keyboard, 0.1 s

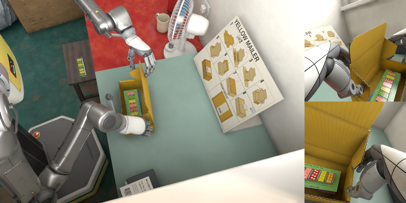R -28 958 379, -3 98 21, 100 4 -7, 45, tips 14 20 134, 25 81 135, 7 82 136, -12 82 131. L -18 887 601, 1 87 -50, -87 26 42, 46, tips 14 -20 134, 25 -83 135, 7 -82 135, -11 -82 131. Base. Camera 1823, 3 89 46, 100 -4 0

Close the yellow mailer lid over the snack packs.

L> a7 f4 s1 l2 x1 index -1 1 0
